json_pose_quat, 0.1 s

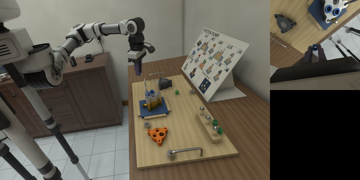R 644 9 172, -7 8 -99, -79 -62 0, 18. Base. Camera 377 -665 504, 27 81 -52, 90 -41 -17
{"arm": {"position": [0.644, 0.009, 0.172], "rotation": [0.024, -0.898, 0.437, 0.048], "gripper": 0.018}, "base": [0.000, 0.000, 0.000]}

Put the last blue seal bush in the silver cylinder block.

{"arm": {"position": [0.642, -0.051, 0.199], "rotation": [0.039, -0.842, 0.535, 0.064], "gripper": 0.009}}
